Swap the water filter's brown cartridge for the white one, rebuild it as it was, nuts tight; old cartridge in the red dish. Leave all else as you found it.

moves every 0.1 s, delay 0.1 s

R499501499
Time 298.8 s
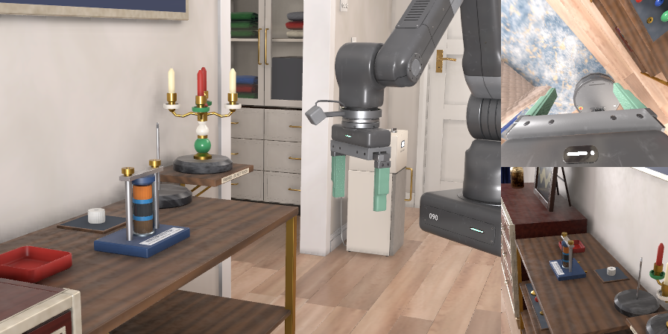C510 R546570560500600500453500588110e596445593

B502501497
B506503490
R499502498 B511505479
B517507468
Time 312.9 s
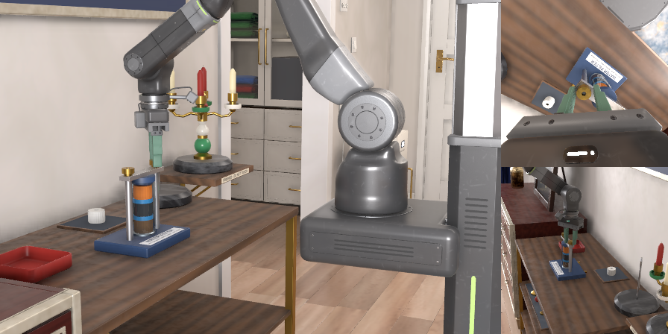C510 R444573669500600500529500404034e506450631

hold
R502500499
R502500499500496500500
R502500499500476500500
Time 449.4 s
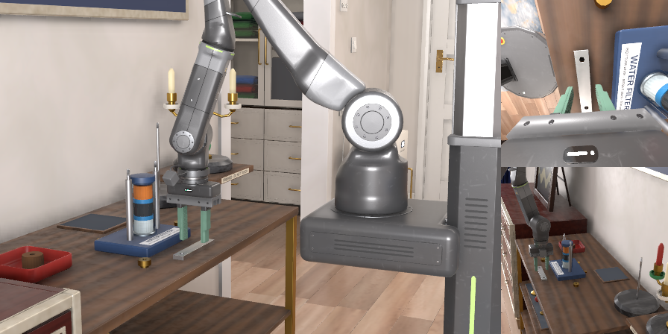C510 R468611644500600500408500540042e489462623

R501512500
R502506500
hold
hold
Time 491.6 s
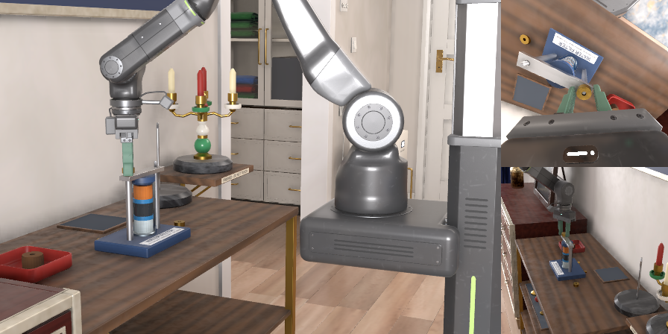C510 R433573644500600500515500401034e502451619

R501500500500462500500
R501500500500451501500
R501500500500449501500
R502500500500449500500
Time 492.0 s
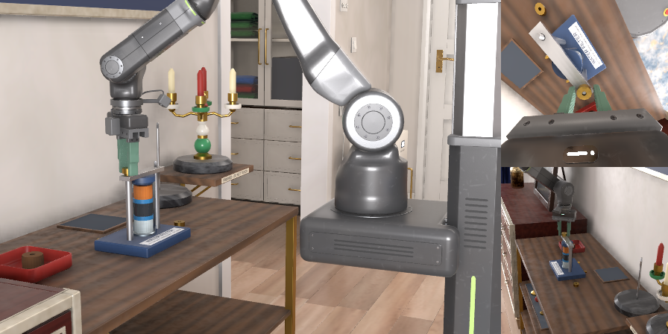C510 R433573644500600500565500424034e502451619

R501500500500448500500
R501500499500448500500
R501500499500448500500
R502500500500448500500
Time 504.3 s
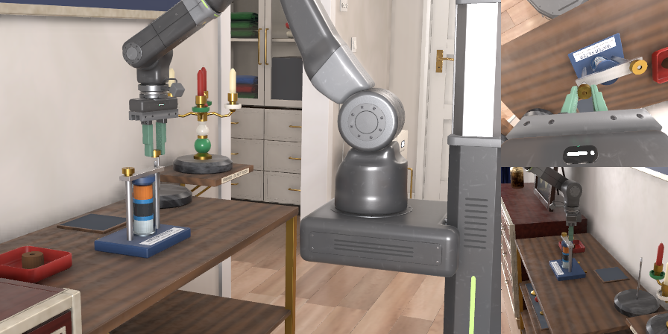C510 R444568670500600500436500423025e509448630

hold
hold
R501504499
R501507499
R501508500
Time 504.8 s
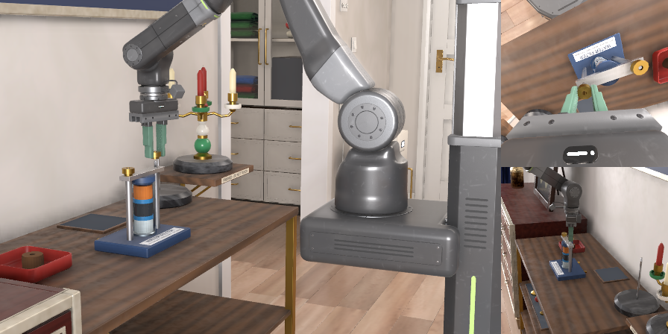C510 R444568670500600500435500424025e509448630

R502507500
hold
R501502499501500501500
hold
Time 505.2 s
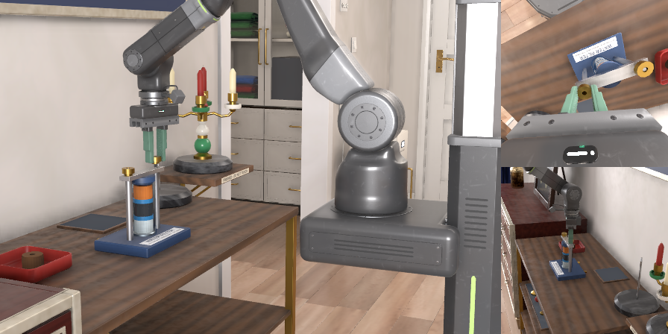C510 R444571670500600500435500424025e507449631

hold
R501503500
R501505500
R501505500
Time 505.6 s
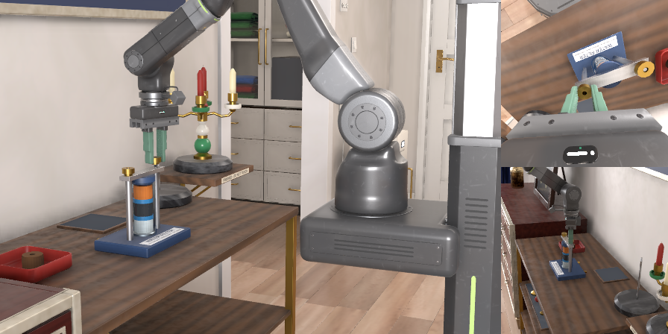C510 R444572670500600501435500424025e507449631

hold
hold
R501503500500522500500
R501503500500545500500
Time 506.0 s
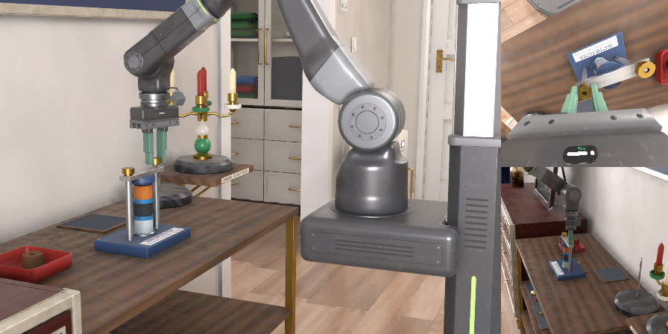C510 R444572670500600500433500426025e507450631

R501503500500554500500
R501502500500555500500
R501502500500555500500
R501502500500555500500
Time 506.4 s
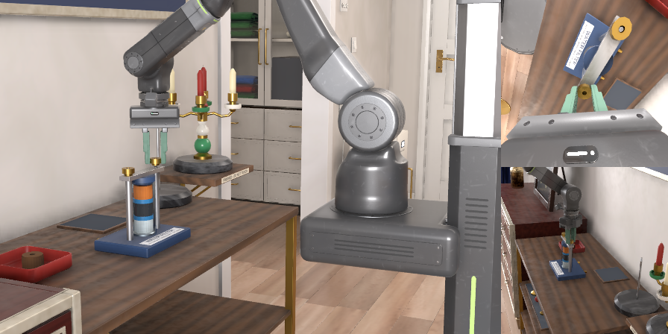C510 R444572670500600501400500495025e507450631

R501502500500555500500
R501502500500555500500
R501502500500555500500
R501502500500555500500
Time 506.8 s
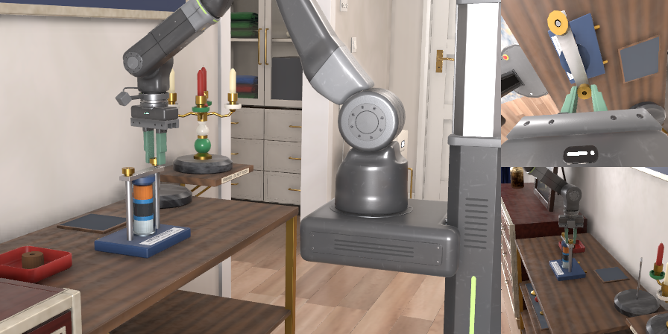C510 R444572670501600500427500569025e506450631

R501502500500555500500
R501502500500555500500
R501502500500555500500
R501502500500555500500
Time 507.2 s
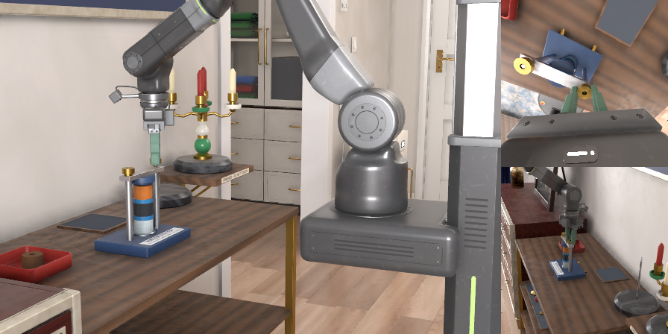C510 R444572670501600500499500600025e506450631

R501502500500555500500
R501502500500555500500
R501502500500555500500
R501502500500555500500
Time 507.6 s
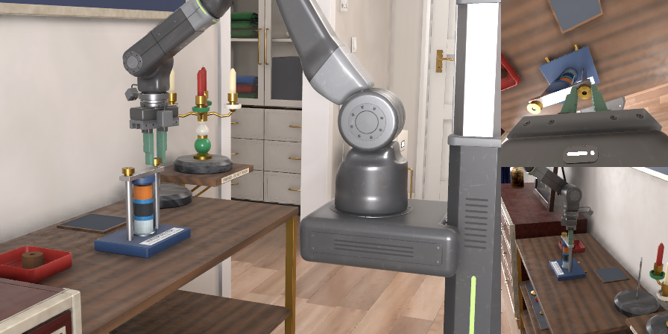C510 R444572670501600499564500577025e506450631

R501502500500555500500
R501502500500555500500
R501502500500555500500
R501502500500555500500
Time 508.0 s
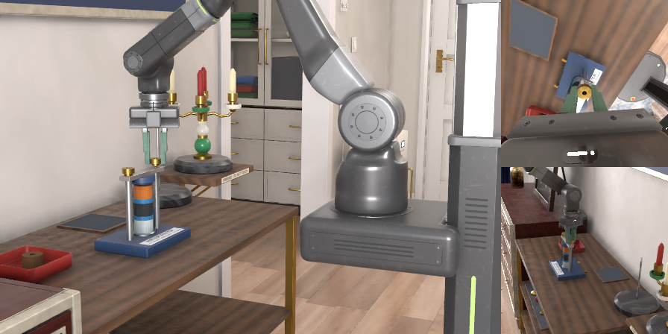C510 R444572670500600499600500497025e506450631

R501502500500555500500
R501502500500555500500
R501502500500555500500
R501502500500555500500
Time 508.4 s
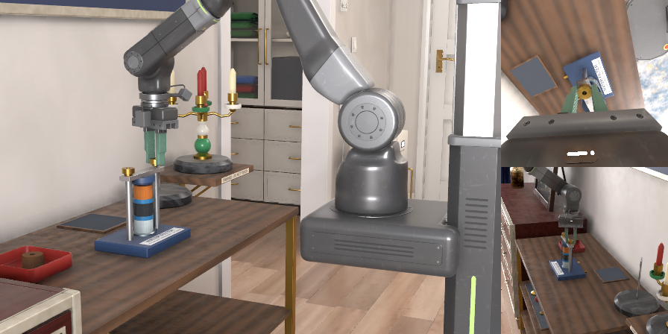C510 R444572670500600500567500425025e507450631

R501502500500555500500
R501502500500552500500
R501501500500533500500
R501501500500513500500
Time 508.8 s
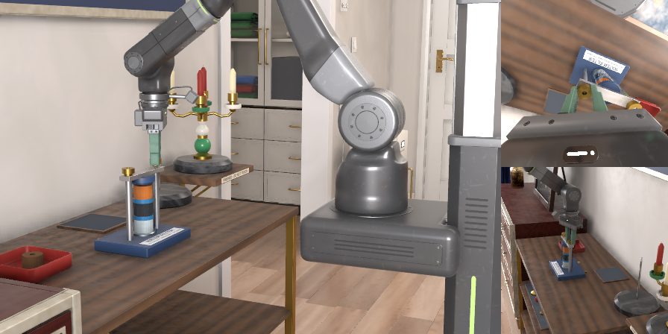C510 R444572670499600500498500400025e507450631

hold
hold
R501502500500500500510
R501502500500500500509
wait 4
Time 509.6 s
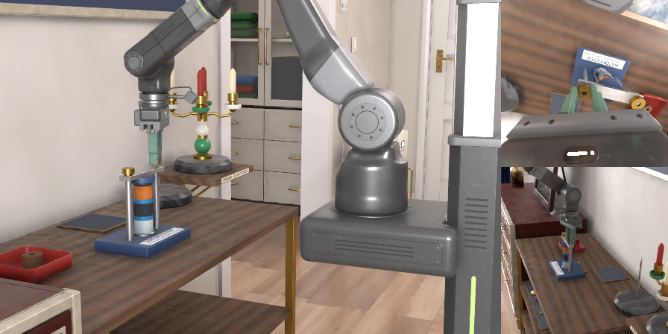C510 R444572670499600500493500400025e507450631

R501501499500496500500
R501500499500477500500
R502500499500456500500
R502500499500446500500
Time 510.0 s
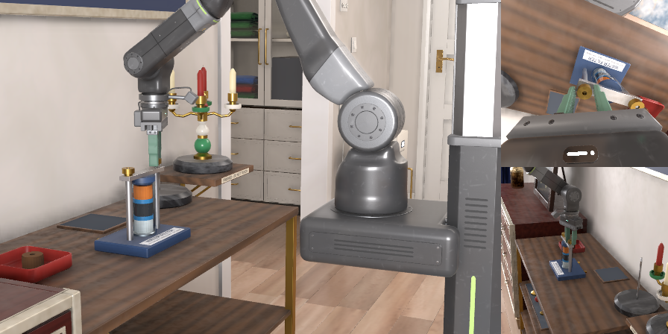C510 R444573670500600500507500400034e506450631

R501500499500444500500
R501500500500444500500
R501501500500444500500
R501500499500444500500
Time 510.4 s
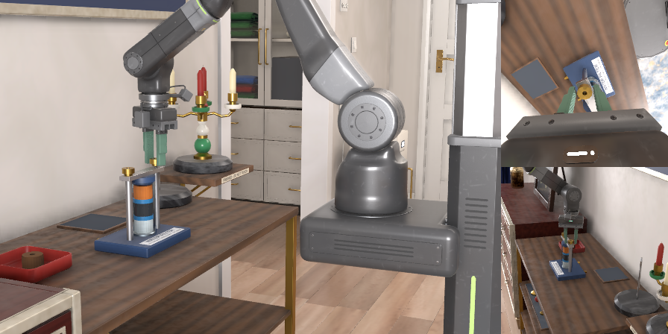C510 R444573670500600500571500429034e506450631

R501500499500444500500
R501500499500444500500
R501501500500444500500
R501501500500444500500
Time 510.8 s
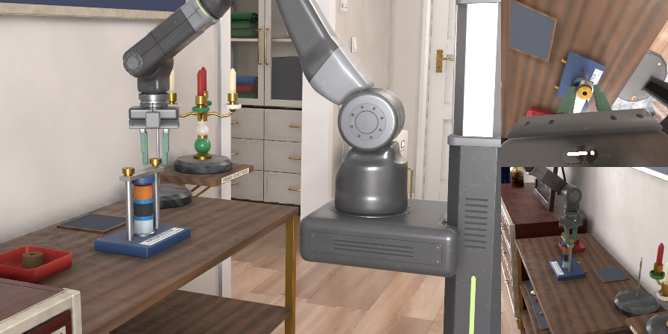C510 R444573670500600500599500515034e506450631

R501500500500444500500
R502500499500444500500
R502500499500444500500
R501500499500444500500
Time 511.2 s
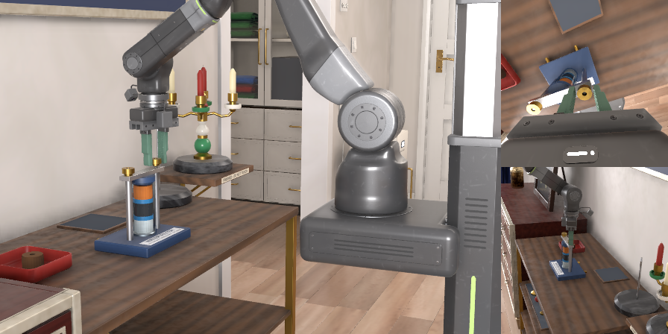C510 R444573670501600500555500583034e506450631

R501500499500443500500
R501501500500443500500
R501501500500444500500
R501500500500444500500
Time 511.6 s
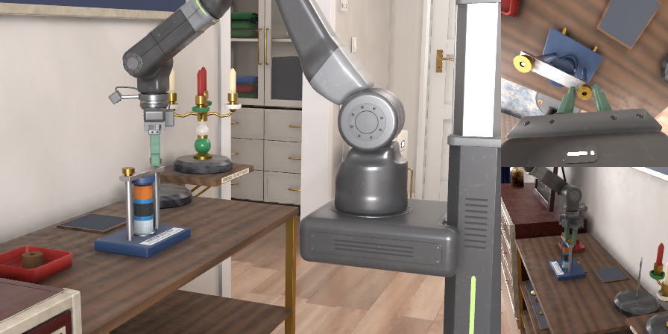C510 R444573670501600500475500597034e506450631

R501500499500444500500
R501500499500444500500
R501500499500444500500
R501500500500444500500
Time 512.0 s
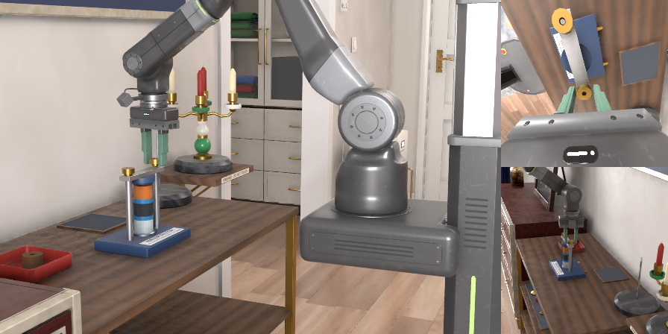C510 R444573670501600500417500556034e506450631

R502501500500444500500
R502501500500444500500
R501500499500448500500
R501500499500467500500
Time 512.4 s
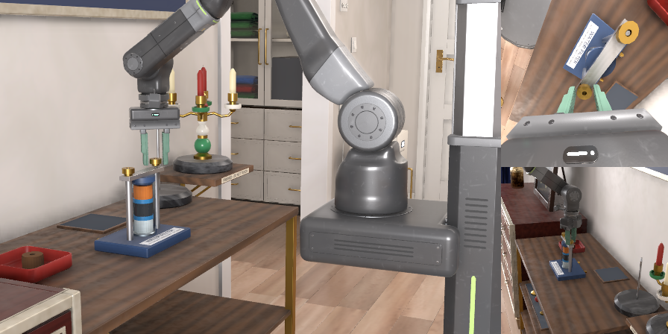C510 R444573670500600501406501466034e506450631

hold
R501500500500498501500
hold
hold
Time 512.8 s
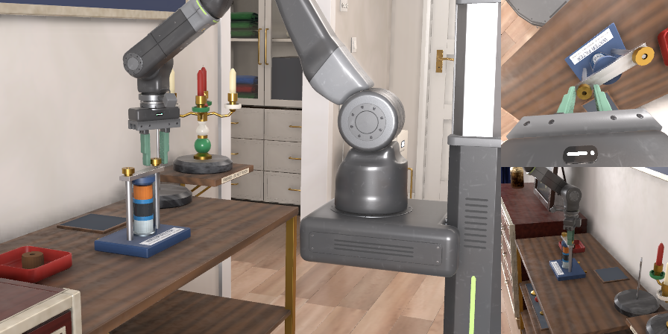C510 R444573670500600501420501440034e506450631

R501501499500500500466
hold
hold
hold
hold
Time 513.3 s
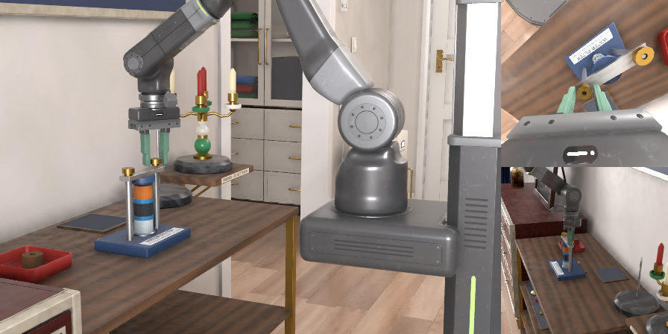C510 R444573670500600501420500440034e506450631

hold
R501500499500504500500
R501500499500524500500
R501500499500544500500
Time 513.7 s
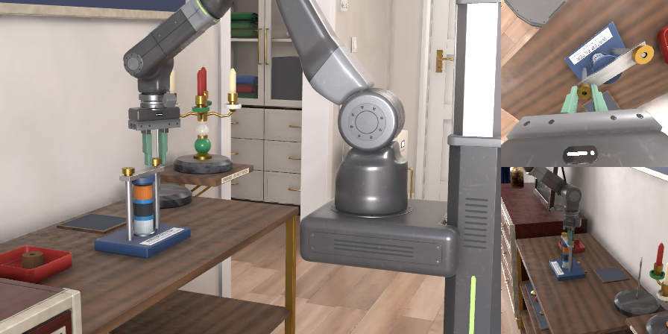C510 R444573670500600501419500441025e506450631

R501500499500554500500
R501500499500556500500
R501500499500556500500
R501500499500556500500
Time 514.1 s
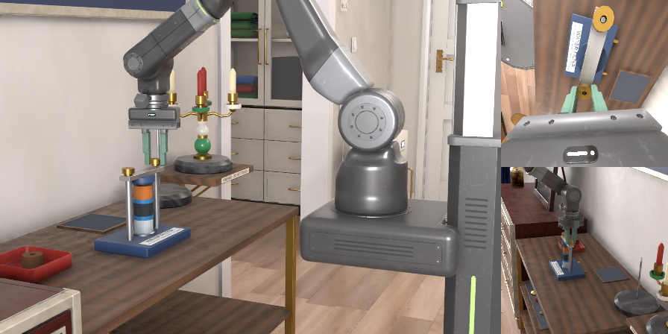C510 R444573670500600501402500521025e506450631

R501500499500556500500
R500500499500556500500
R500500499500556500500
R500500499500556500500
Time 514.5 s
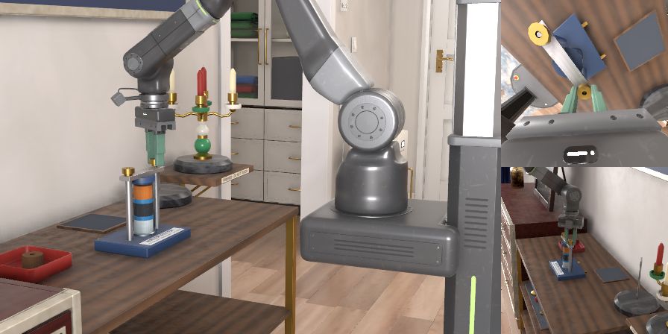C510 R444573670501600500449500586025e506450631

R500500499500557500500
R500500499500557500500
R500500500500556500500
R500500500500556500500
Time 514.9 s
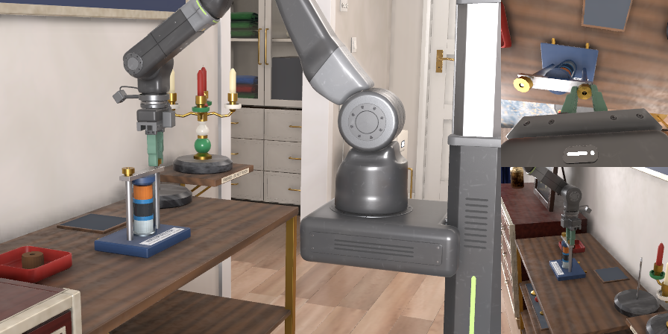C510 R444573669501600500530500595025e506450631

R500500500500556500500
R500500500500556500500
R500500500500556500500
R500500500500556500500
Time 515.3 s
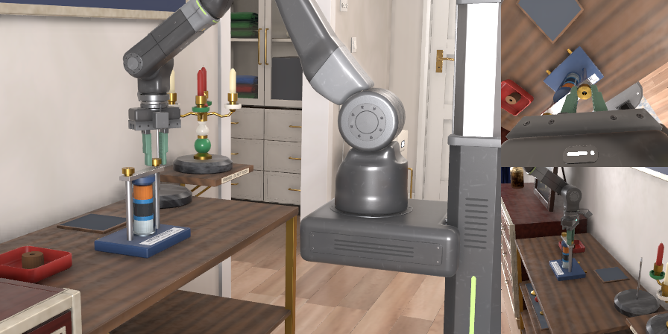C510 R444573669500600499591500542025e506450631

R500500500500556500500
R501500500500557500500
R501500500500557500500
R501500500500556500500
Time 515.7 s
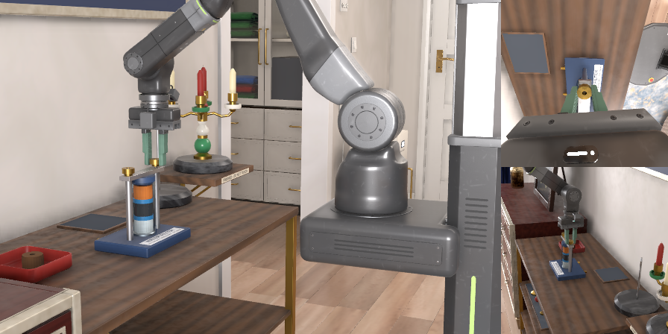C510 R444573669500600499592500460025e506450631

R501500500500556500500
R501500500500556500500
R501500500500556500500
R501500500500552500500
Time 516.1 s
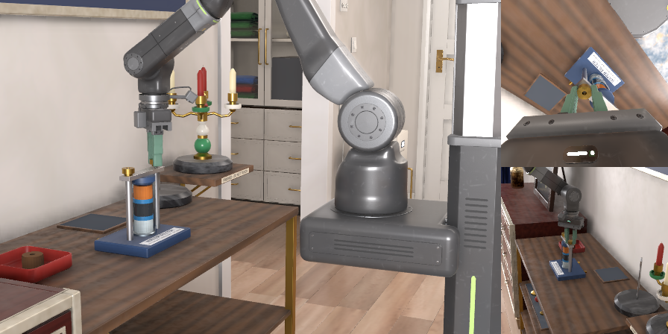C510 R444573669499600500532500405025e506450631

R501500500500533500500
R501500500500513500500
hold
hold
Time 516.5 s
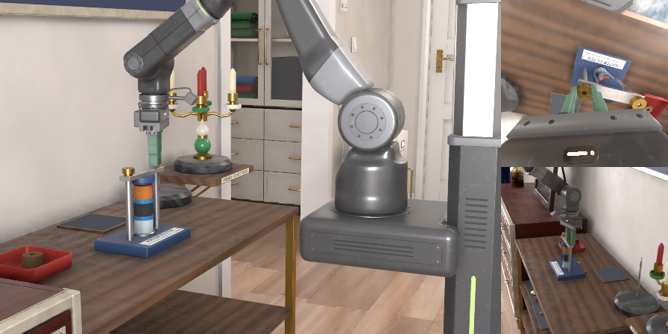C510 R444573670499600500493500400025e506450631

R501500500500499500510
R501500500500499500509
hold
hold
R502501499500496500500
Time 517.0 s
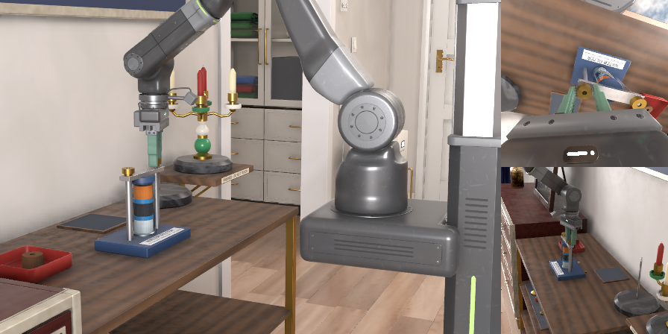C510 R444573670499600500493500400035e506450631

R502501499500477500500
R501500499500456500500
R501500499500446500500
R501500499500444500500
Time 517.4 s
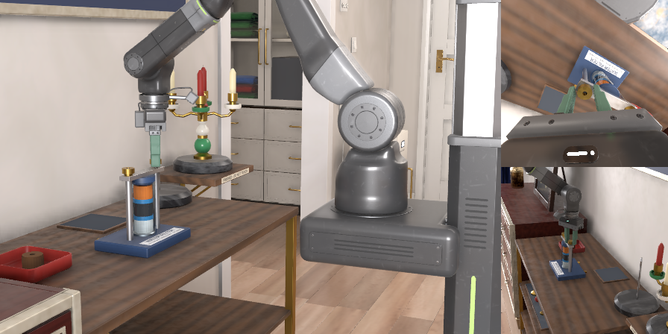C510 R444573670499600500526500404034e506450631

R502500499500444500500
R502501499500444500500
R501501500500444500500
R501500500500444500500
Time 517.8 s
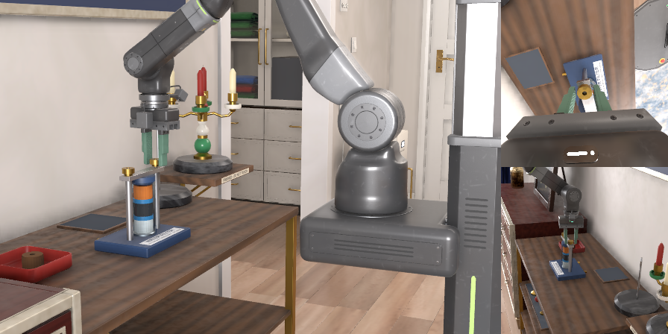C510 R444573670500600500589500454034e506450631

R501500499500444500500
R501500499500444500500
R501500499500444500500
R501500500500444500500
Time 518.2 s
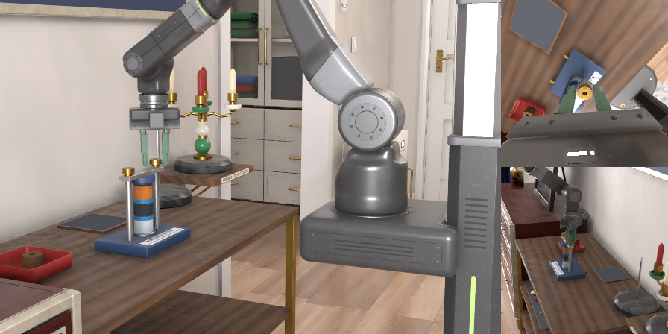C510 R444573670500600500594500535034e506450631

R502500500500444500500
R501501500500444500500
R501501499500444500500
R501500499500444500500
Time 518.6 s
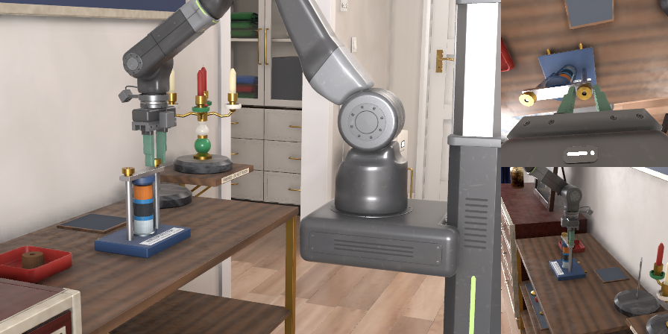C510 R444573670501600500537500593034e506450631

R501500499500444500500
R501500500500444500500
R501500500500444500500
R502500500500444500500
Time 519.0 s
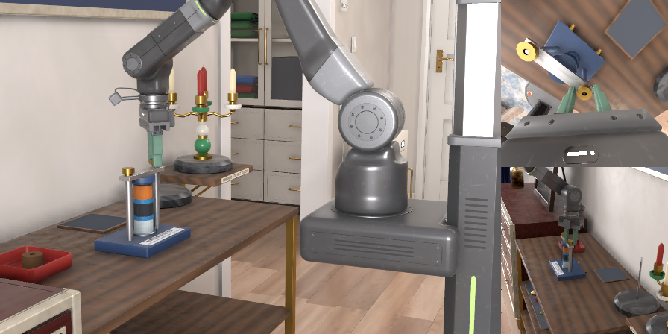C510 R444573670501600500456500590034e506450631

R502500499500444500500
R501500499500444500500
R501501499500444500500
R501501500500444500500
